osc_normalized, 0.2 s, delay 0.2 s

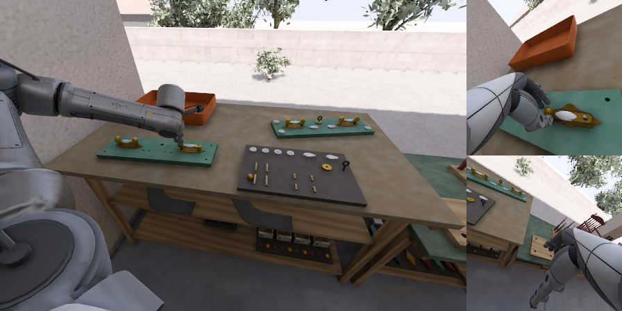R 501 -451 254, 0 0 -100, 100 0 0, 104, tips 9 -10 133, 25 112 135, 7 113 135, -11 113 131. L 556 530 67, 1 -1 -100, -52 -85 1, 22, tips 15 -31 135, 26 -70 135, 7 -70 135, -11 -44 71. Base. Head 29 39. Camera 128 42 482, 68 38 -63, 49 -87 0

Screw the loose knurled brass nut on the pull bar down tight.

[0.000, 0.000, 0.000, 0.000, 0.000, 0.000, -1.00, 0.000, 0.000, 0.000, 0.000, 0.000, 0.000, 0.000, 0.000, 0.000, 0.000, 0.000, 0.000, -0.005, -0.001, -0.005, -0.007, -0.003, 0.203, 0.57, 0.000, 0.000, 0.000, 0.000, 0.000, 0.000, 0.000, 0.000, 0.000, 0.000, 0.000, 0.000, 0.000, 0.000, 0.000, 0.000, 0.000]
